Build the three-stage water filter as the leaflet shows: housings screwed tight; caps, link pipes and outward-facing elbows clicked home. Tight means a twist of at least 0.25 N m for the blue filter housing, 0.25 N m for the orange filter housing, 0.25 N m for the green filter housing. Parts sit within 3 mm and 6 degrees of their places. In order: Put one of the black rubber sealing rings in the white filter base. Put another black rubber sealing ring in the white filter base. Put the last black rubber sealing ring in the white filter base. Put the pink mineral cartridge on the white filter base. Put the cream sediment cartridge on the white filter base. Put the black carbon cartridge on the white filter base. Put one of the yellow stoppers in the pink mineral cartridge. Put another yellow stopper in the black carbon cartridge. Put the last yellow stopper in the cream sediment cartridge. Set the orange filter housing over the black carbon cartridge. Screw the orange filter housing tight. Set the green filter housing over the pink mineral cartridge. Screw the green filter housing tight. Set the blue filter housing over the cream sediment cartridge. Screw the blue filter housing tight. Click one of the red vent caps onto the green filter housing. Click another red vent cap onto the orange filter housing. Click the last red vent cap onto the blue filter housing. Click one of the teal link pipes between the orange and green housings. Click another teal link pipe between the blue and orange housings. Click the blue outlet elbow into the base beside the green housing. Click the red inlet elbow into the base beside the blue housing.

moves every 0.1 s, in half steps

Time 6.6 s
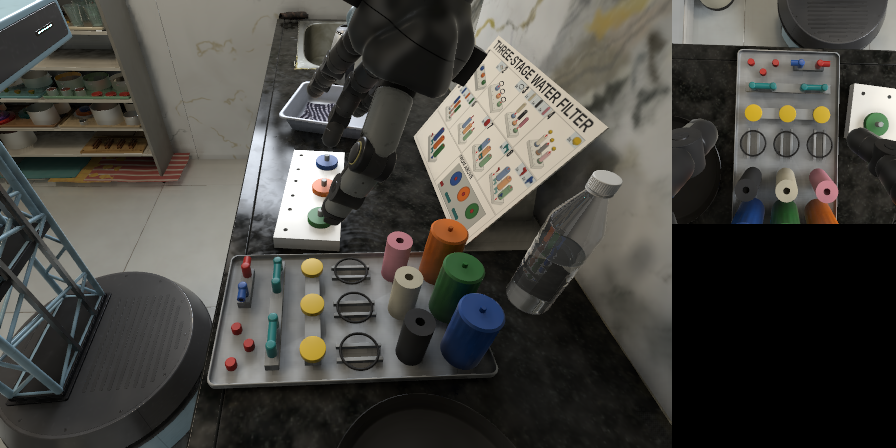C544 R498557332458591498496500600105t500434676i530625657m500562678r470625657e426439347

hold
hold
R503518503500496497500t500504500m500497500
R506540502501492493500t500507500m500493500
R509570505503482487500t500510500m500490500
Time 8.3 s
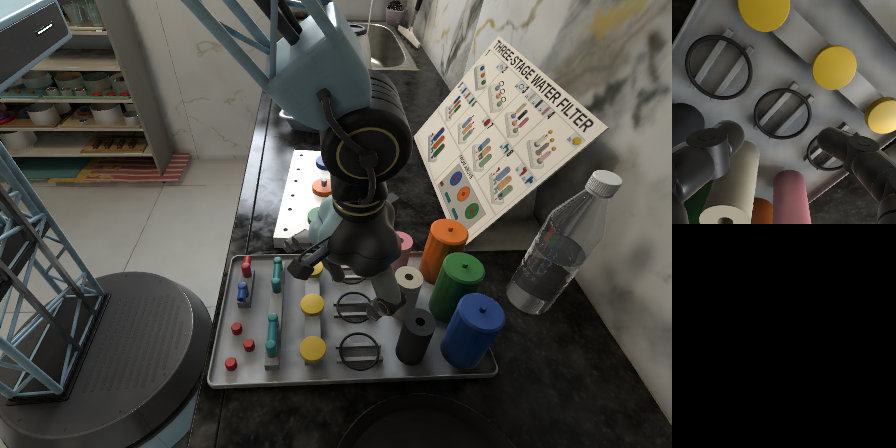C544 R507616335505600508434497575060t500456676i530623658m500539677r470623658e427459323

hold
hold
hold
hold
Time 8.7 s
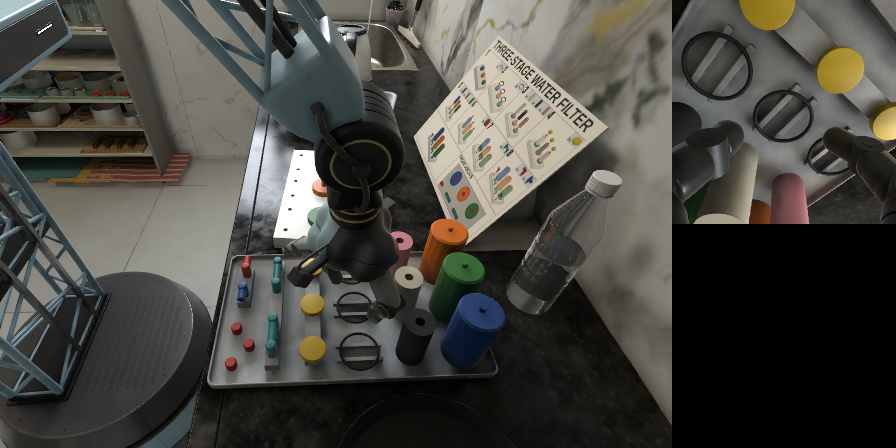C544 R507617335506599509433498574063t500456676i530625657m500542678r470625657e427460322

R500518500
R499536502
R499544502
R502534501
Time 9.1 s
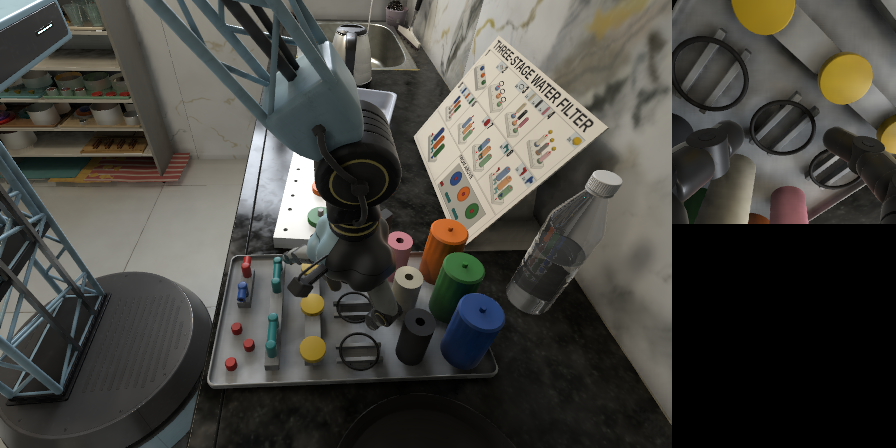C544 R507622335506599509433497574063t500456676i530625657m500542678r470625657e429464322

R500518500
hold
hold
hold
R500500500
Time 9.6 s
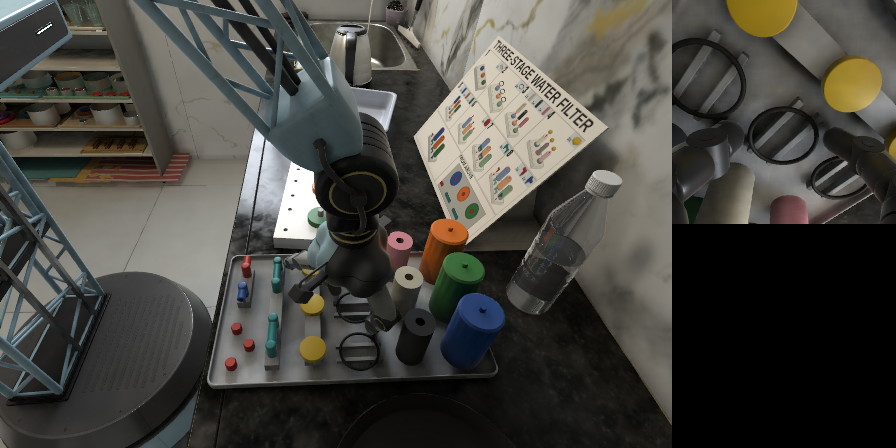C544 R507625335506599509433498574063t500456676i530625657m500542678r470625657e430465322

Rt500503500m500497500
Rt500502500m500498500
Rt500502500i500496503m500497500r500496503
Rt500502500i500501500r500501500
Ri500501500m500498500r500501500
Rt500502500i500498502m500497500r500498502
Rt500502500i500500499m500498500r500500499
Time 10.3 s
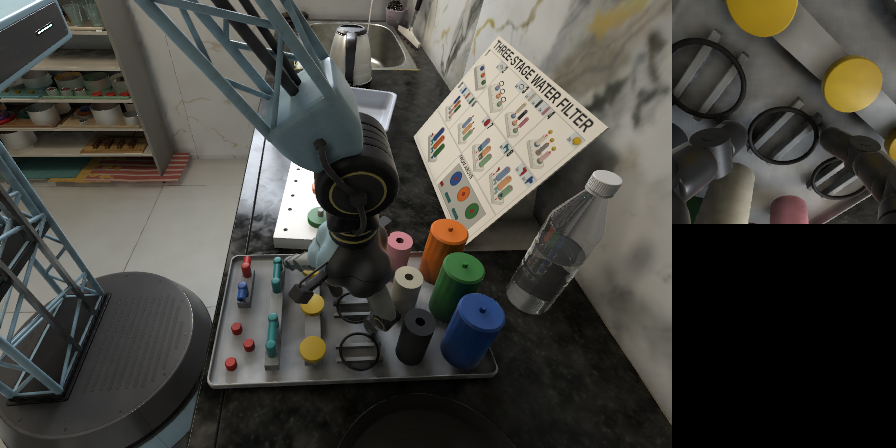C544 R507625335506599509433498574057t500458676i530624657m500539678r470624657e430465322

Rt500502500i500499501m500497500r500499501
R500492500502502501500i500501499r500501499
R499476502t500503500i500501499m500497500r500501499
R496460515500508500500i500499501r500499501
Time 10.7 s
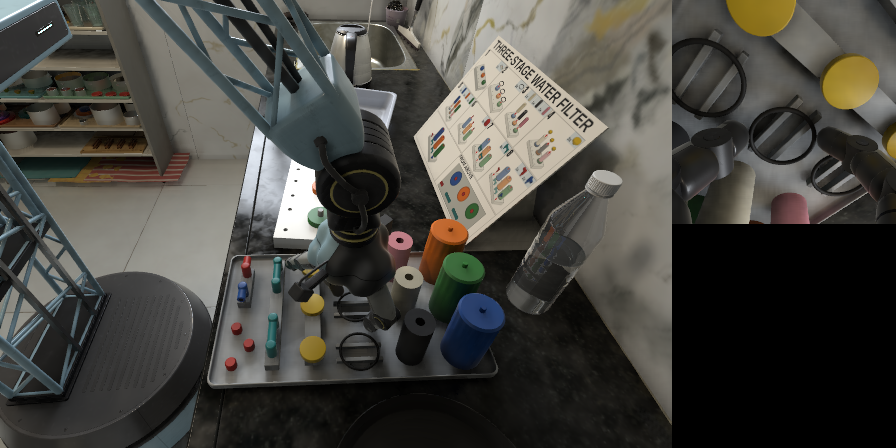C544 R507623335506599509434497575054t500460676i530621660m500537678r470621660e429464321

R489450538500516500500i500497502r500497502
R482448563500528500500t500502500i500498502m500498500r500498502
R475448578500536500500i500499500r500499500
R478460567500532500500i500499500r500499500
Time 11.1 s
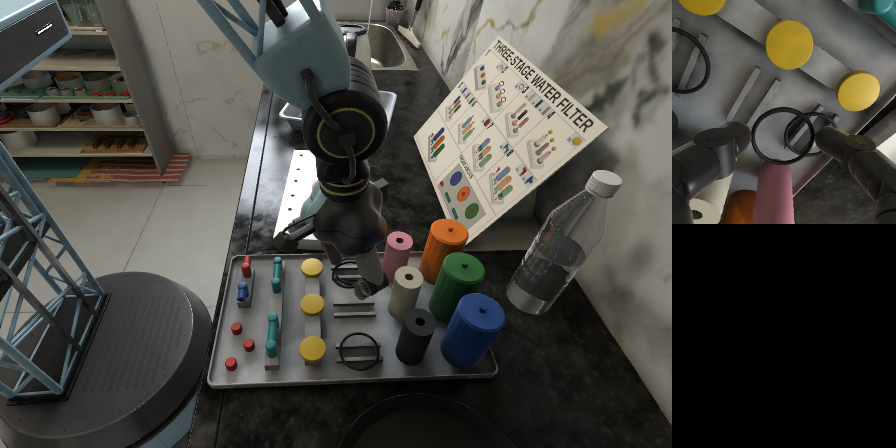C544 R504613346508599508448497585051t500461676i530620661m500535678r470620661e428452332

R487478538500518500500t500502500i500501499r500501499
Rt500499500i500505496m500501500r500505496
Rt500501500i500507494m500499500r500507494
hold
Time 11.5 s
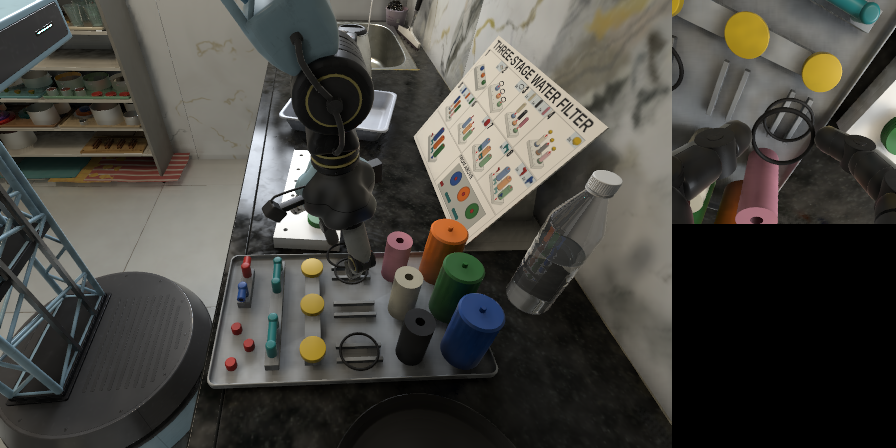C544 R502611350509599507455497589050t500462676i530619662m500536678r470619662e428448337

R499498507502502501500i500503497r500503497
R488490537502520501500
R477482572500538500500
R471482598498548499500t500499500i500505496m500501500r500505496
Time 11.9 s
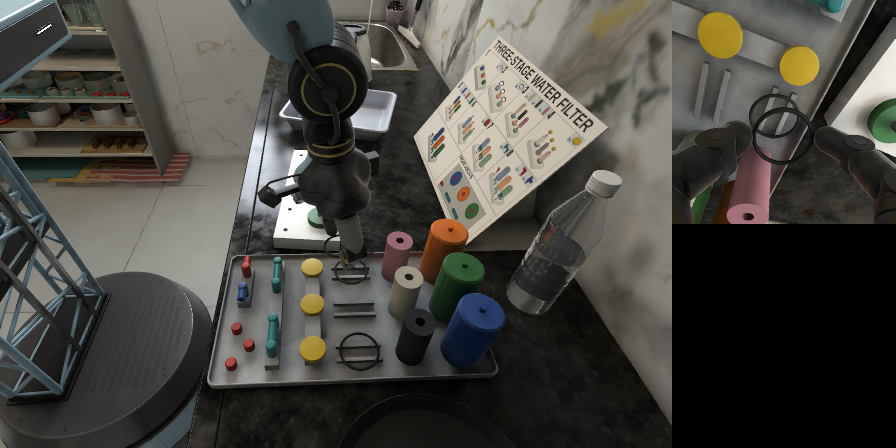C544 R500609357509599507467497594049t500462676i530618663m500535678r470618663e429444343

R470492602500548500500t500501500m500499500
R469508594499544502500
R471518588499538502500
R477518575500526500500
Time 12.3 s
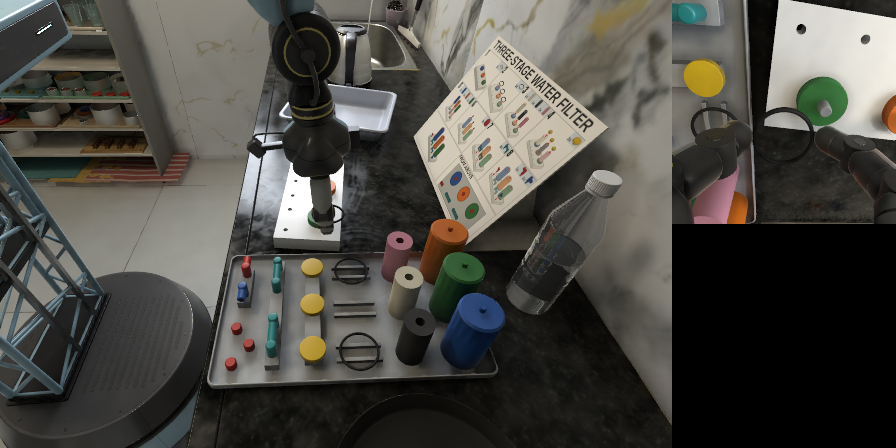C544 R495609374510599503494497600050t500462676i530622659m500535678r470622659e433438366

R484516551500516500500
R491510524t500501500
R497504510
Rt500498500m500501500
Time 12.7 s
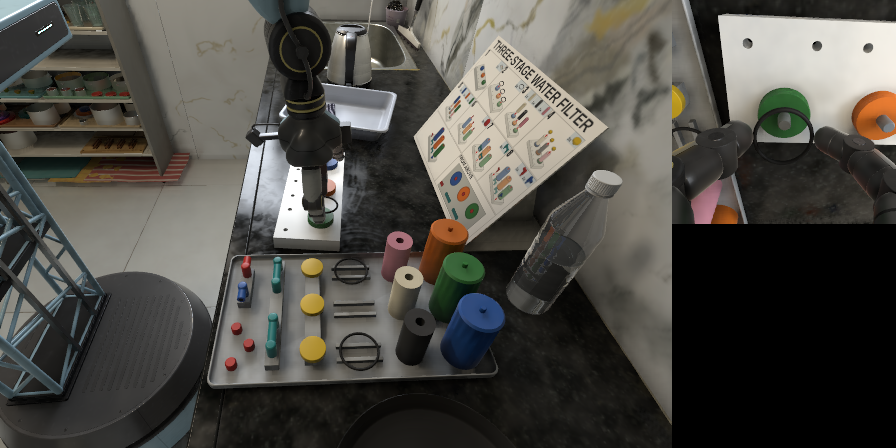C544 R492612383511599502505497600049t500463676i530622659m500535678r470622659e435438374

Rt500501500m500498500
hold
R499510502
R494526501
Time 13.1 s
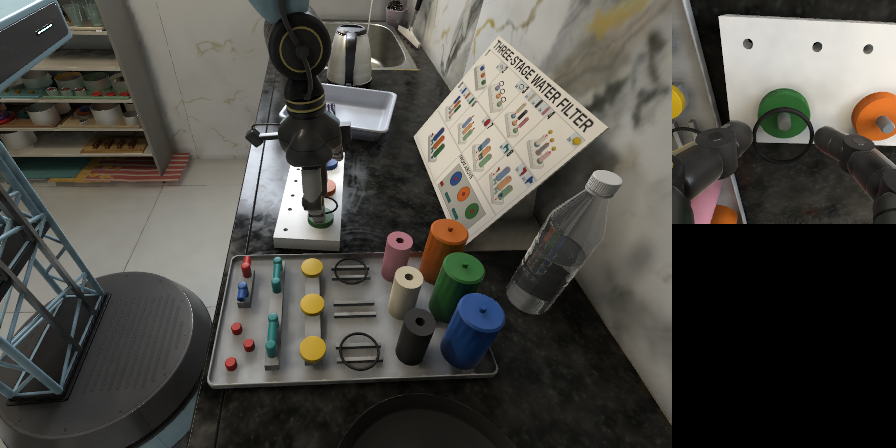C544 R492612383511599502505497600049t500463676i530622659m500535678r470622659e435439374

R493536502
R496534502t500502500
R497522500
R498512499
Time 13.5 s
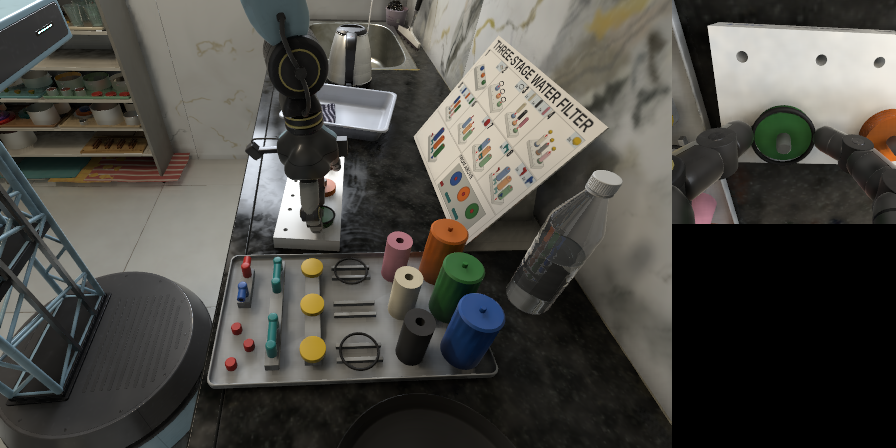C544 R490619383510599502505497600048t500463676i530622659m500534678r470622659e439443374

hold
hold
R502500501
Rt500501499
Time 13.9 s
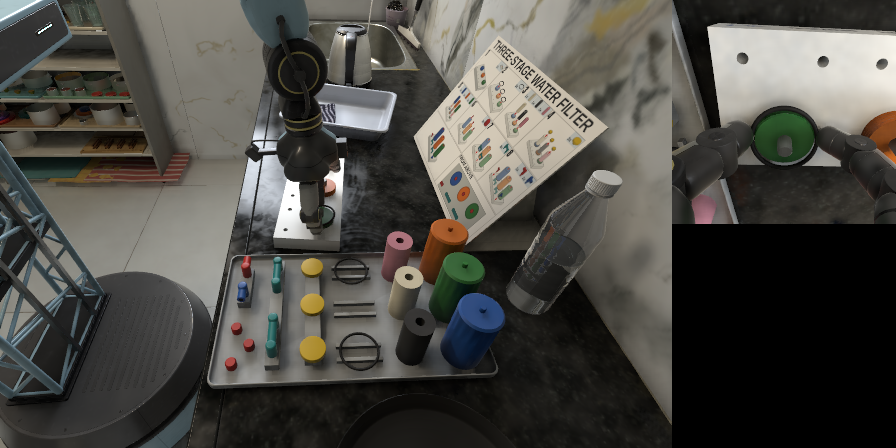C544 R490619383510599502505497600051t500463676i530622659m500537679r470622659e439443375

Rt500501500m500498500
Rt500501500m500499500
Rt500501500m500500499
Rt500499500
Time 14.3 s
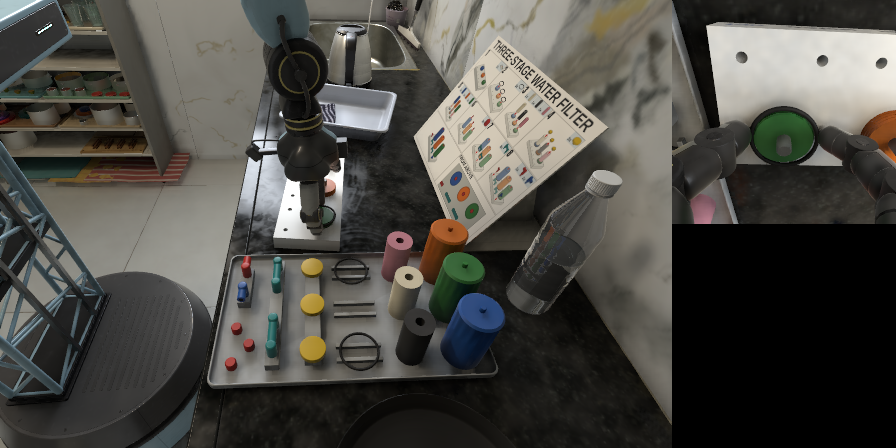C544 R491619383510599502505497600054t500461677i530622659m500539679r470622659e439443375

Rm500500499
Rt500497500m500501500
Rt500493500i500501499m500505500r500501499
Rt500491499m500507500
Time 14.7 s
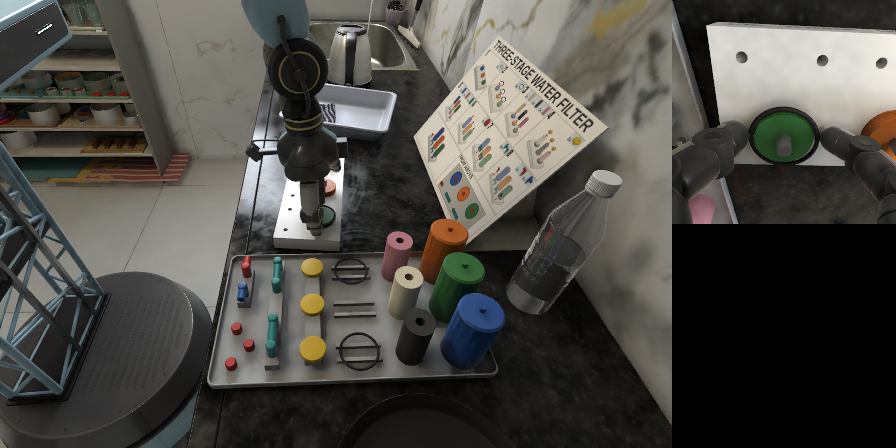C544 R491619383511599502505497600059t500459676i530623659m500541679r470623659e439443375

Rt500492499i500502498m500504500r500502498
Rt500497500m500501500
Rt500501500i500503497r500503497
hold
Ri500504496r500504496
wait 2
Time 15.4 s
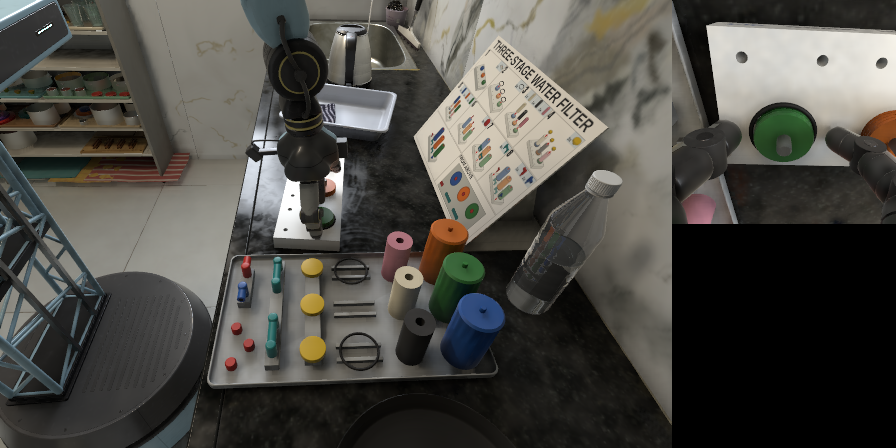C544 R491619383511599502505497600068t500453676i530622660m500544678r470622660e439443375

R500478500500504500500t500501500i500503497m500498500r500503497
R501456496501508498500t500505499i500501499m500491498r500501499
R507448488500514497500t500502500i500503497m500498500r500503497
R512462476500522497500i500505496r500505496
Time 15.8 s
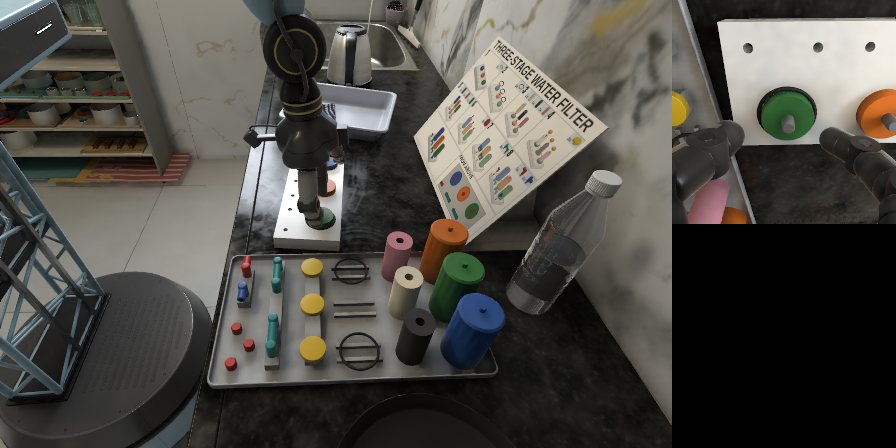C544 R492611382512599501511497599061t500456676i530621661m500540678r470621661e435438374

R522486461500532497500
R530504445499542494500i500504496m500502500r500504496
R537516430498550493500i500501499r500501499
R544520425496556492500
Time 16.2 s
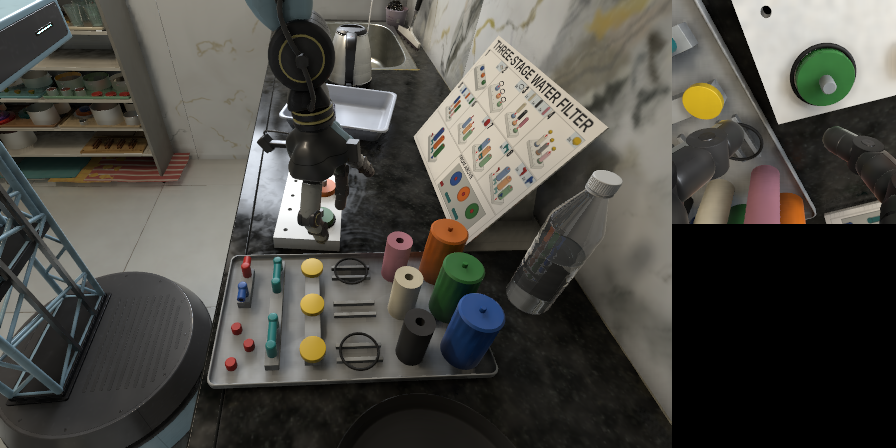C544 R498612370515599497541497591064t500456676i530625657m500542678r470625657e435439375

R545522423495556493500
R544520425495552493500
R535518438494538495500
R524514455495524496500
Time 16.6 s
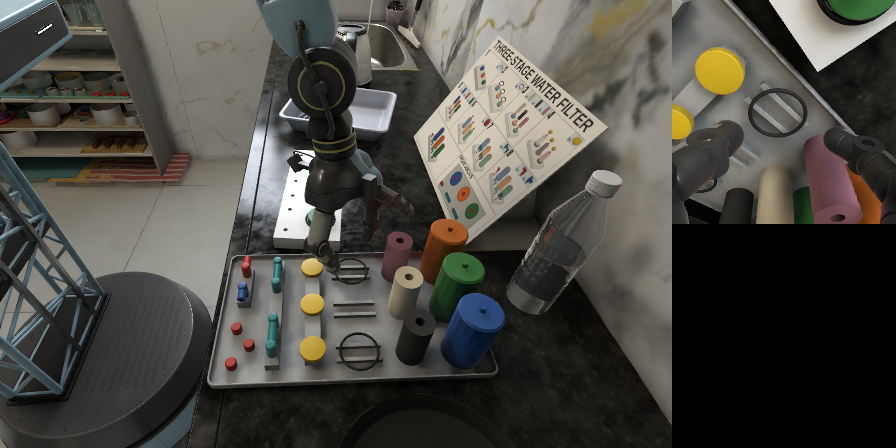C544 R505616357516598490566497575064t500456676i530625657m500542678r470625657e441446378

R512508479497510497500
R505502491
hold
hold
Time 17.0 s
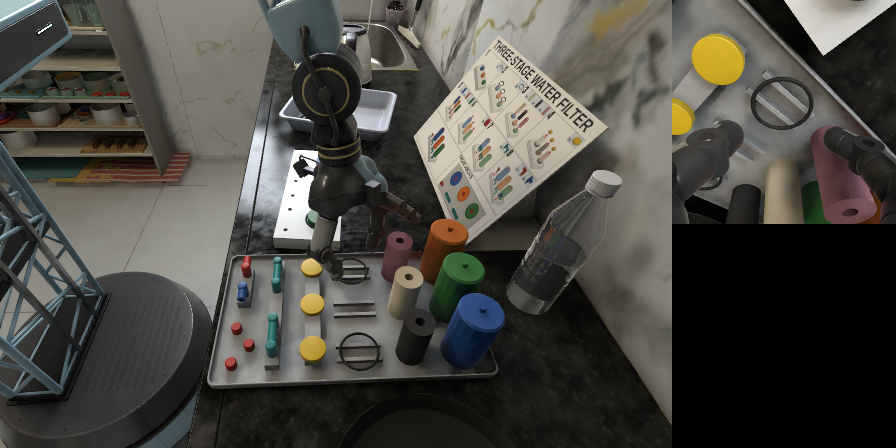C544 R507617354517598488570497572064t500456676i530625657m500543678r470625657e443447379

hold
R497514500
R496526502
R496534502
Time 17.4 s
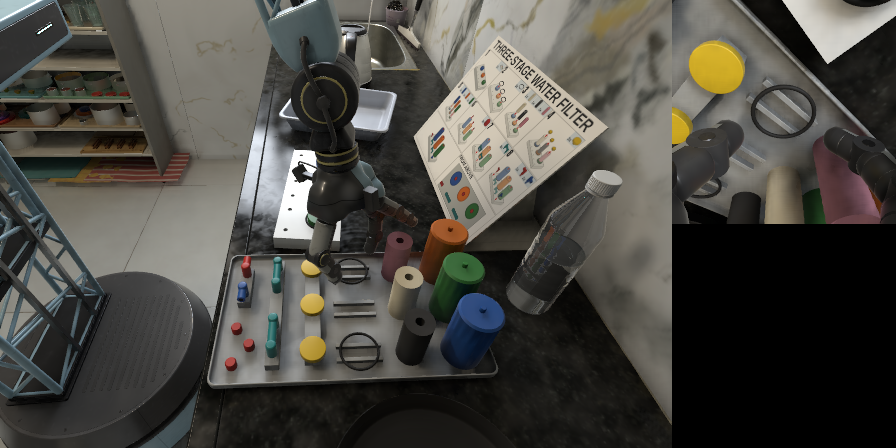C544 R507620354517598488570497572064t500456676i530625657m500543678r470625657e444449379

R499530502
R499526502
R499522502
R500512500
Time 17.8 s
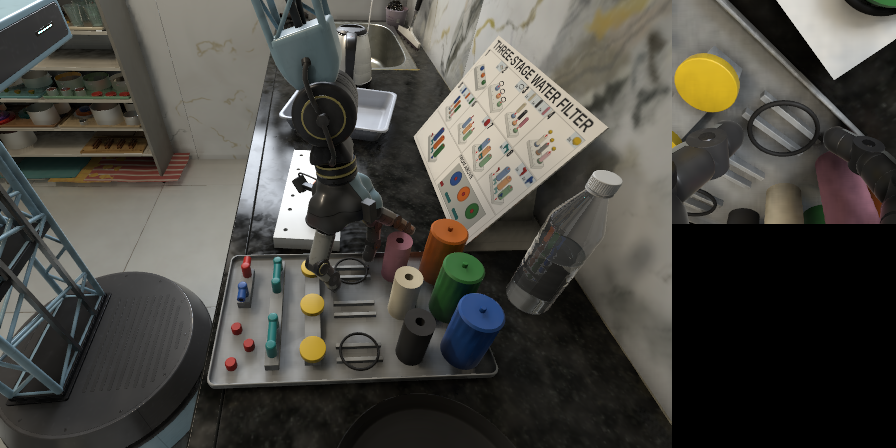C544 R506625355517598487570497572064t500456676i530625657m500543678r470625657e447453379

hold
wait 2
Rt500502500m500498500
Rt500505500m500495500
Rt500502500i500497502m500497500r500497502
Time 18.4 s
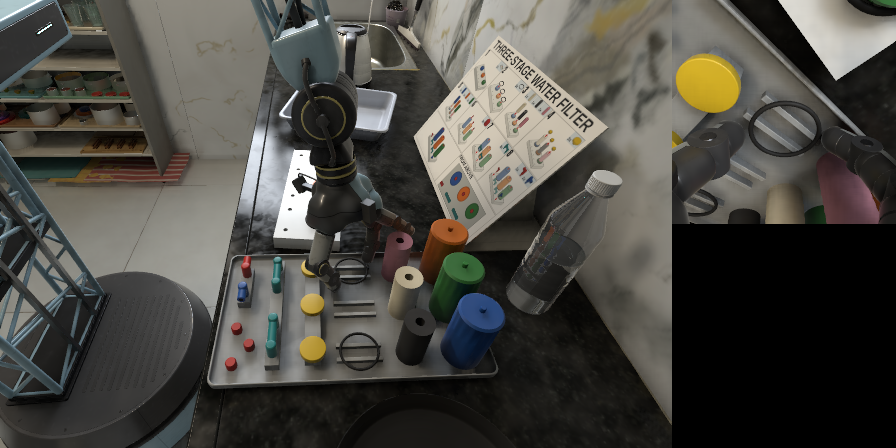C544 R506625354516598487570498572060t500457676i530625657m500540678r470625657e447453380

Rt500503500i500496504m500497500r500496504
Rt500503499i500494505m500497499r500494505
Ri500494505r500494505
Rt500504500i500496503r500496503
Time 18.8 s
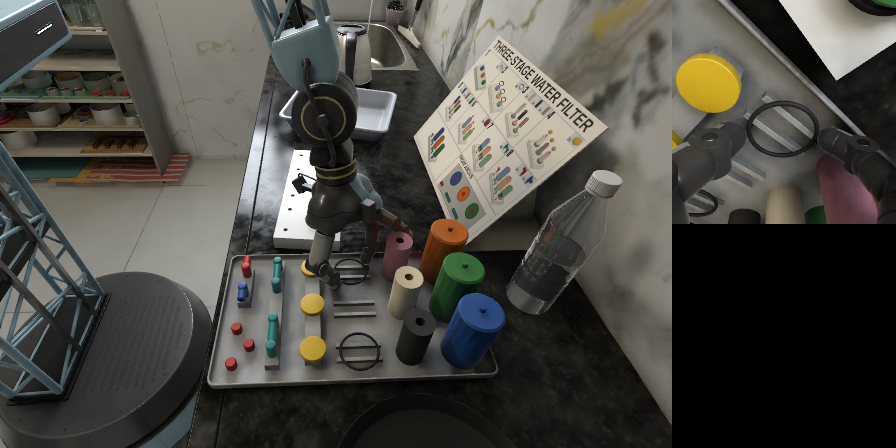C544 R506625354516598487570498572056t500458675i530618662m500538678r470618662e447453380

Rt500503500i500497502r500497502
R502498501
R500486503
R499470507t500503500m500498500
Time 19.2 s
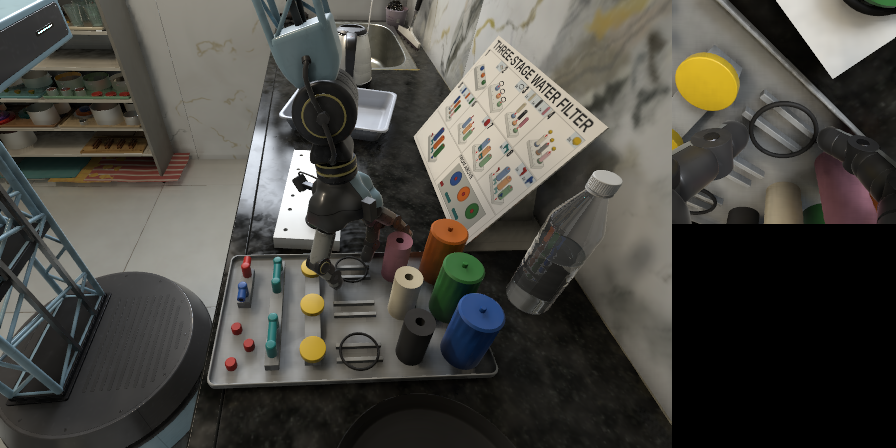C544 R506625355517598487570498572055t500459676i530616664m500537677r470616664e446453380

R494454526
R488450549500498500500
R480448574t500502500m500498500
R478452583500496500500
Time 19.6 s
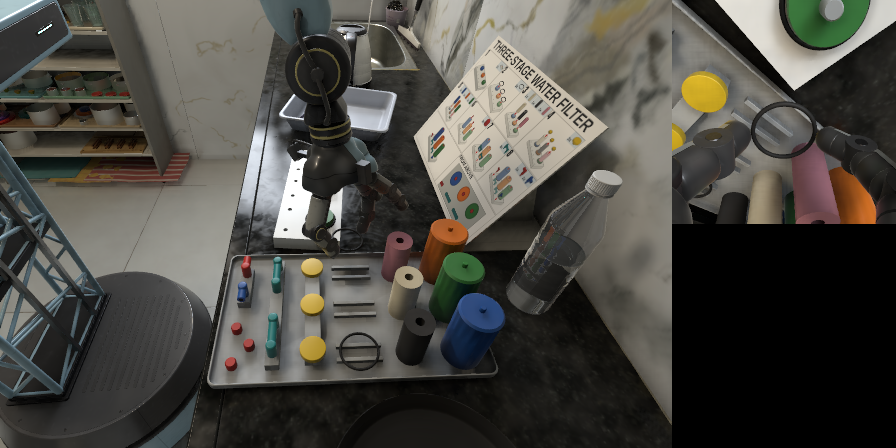C544 R504614366517598488569497573051t500461676i530616664m500536677r470616664e441444387

R484468560i500501500r500501500
Ri500502499r500502499
Ri500502499r500502499
Ri500503497r500503497
